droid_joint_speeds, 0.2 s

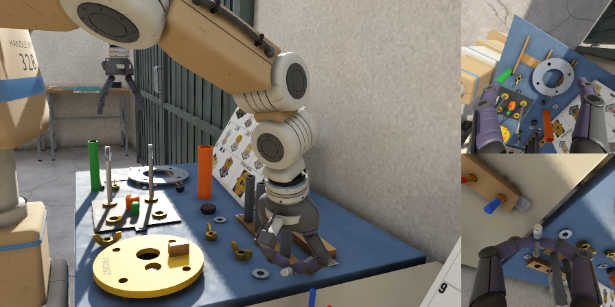R joints 93 51 -123 73 -44 13 -9, 480 -423 49, 23 17 -96, -61 80 0, 6, tips 0 -13 130, 0 10 130. L joints 131 46 -122 131 -71 20 21, 306 299 221, 0 0 -100, 86 50 0, 126, tips 0 75 146, 0 -74 147. Torso joints 548. Base. Camera 182 -869 367, 38 89 -24, 92 -38 3

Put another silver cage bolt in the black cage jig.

[0.18, -0.07, 0.05, -0.01, -0.21, 0.06, 0.05, 1.00, 0.000, 0.005, -0.005, 0.000, -0.010, -0.005, 0.00, 0.00, 0.00, 0.00, 0.00, 0.00, 0.00, 0.00, 0.000, 0.000, 0.000, 0.000, 0.000, 0.000, 0.000, 0.000, 0.000, 0.00]
